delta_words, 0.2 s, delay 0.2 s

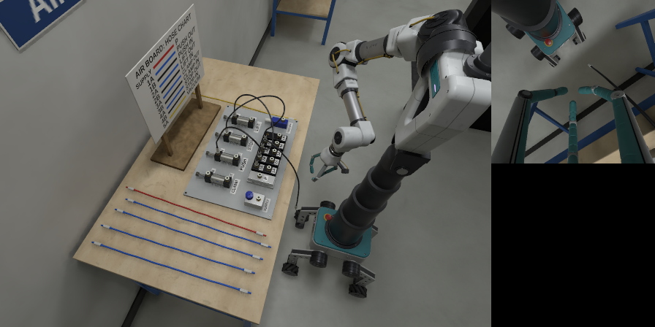R 307 1068 659, -18 98 6, -98 -18 -6, 26, tips 0 -19 200, 17 9 199, -17 9 199. Base. Camera 1841, 0 83 56, 100 1 0

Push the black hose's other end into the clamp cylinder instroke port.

R left 8 down 16 near 11 tipnear 1 cw 1 open 1t500500500i500500500m500500500 B500500500
